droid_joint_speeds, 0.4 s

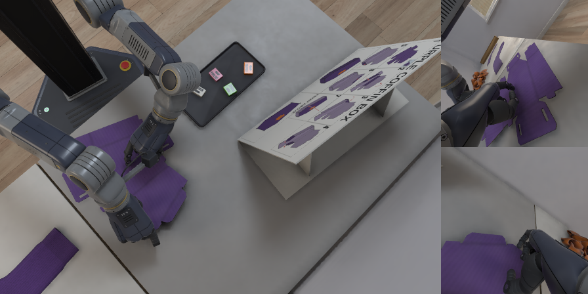R joints -24 40 -5 52 -15 -64 33, 613 9 23, -6 1 -100, 100 -4 -6, 31, tips 16 16 107, 16 81 109, 6 43 74, -10 40 66, -21 39 60. L joints -19 14 30 83 37 -85 -100, 474 106 5, 27 -8 -96, -8 99 -11, 0, tips 33 -78 95, 30 -113 119, 5 -40 64, -10 -38 59, -22 -37 55. Torso joints 585. Base. Camera 758 126 916, -22 14 -97, 54 84 0

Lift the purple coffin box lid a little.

[-0.02, -0.10, 0.00, 0.51, 0.02, -0.41, -0.09, 0.72, 0.000, 0.000, 0.000, 0.001, -0.006, -0.003, 0.000, 0.000, 0.000, 0.000, 0.000, 0.000, 0.000, 0.000, 0.000, 0.00, 0.00, 0.00, 0.00, 0.00, 0.00, 0.00, 1.00, 0.000, 0.000, 0.000, -0.002, 0.008, 0.003, 0.000, 0.000, 0.000, 0.000, 0.000, 0.000, 0.000, 0.000, 0.000, 0.000, 0.000, 0.000, 0.000]
